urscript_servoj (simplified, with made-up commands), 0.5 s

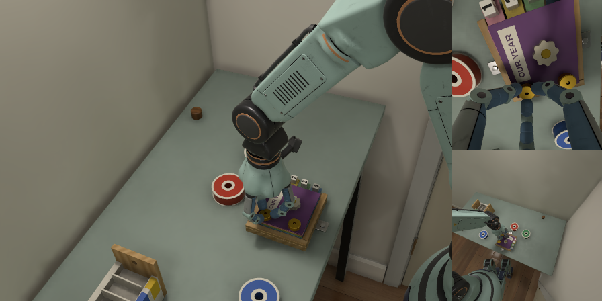R joints 29 7 128 9 36 -146, 298 -173 50, 0 0 -100, -34 94 0, 17, tips 0 -16 146, 15 8 147, -15 9 146. Torso joints 168. Base. Camera 283 425 816, 9 -70 -70, -100 -5 -8
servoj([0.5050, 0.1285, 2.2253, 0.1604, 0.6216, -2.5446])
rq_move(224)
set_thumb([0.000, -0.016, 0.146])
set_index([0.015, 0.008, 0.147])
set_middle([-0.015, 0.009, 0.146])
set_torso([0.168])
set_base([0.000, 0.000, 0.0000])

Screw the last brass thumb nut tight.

servoj([0.5024, 0.1453, 2.2225, 0.1617, 0.6138, -1.5289])
rq_move(235)
set_thumb([0.000, 0.006, 0.133])
set_index([-0.014, -0.008, 0.125])
set_middle([0.015, -0.009, 0.124])
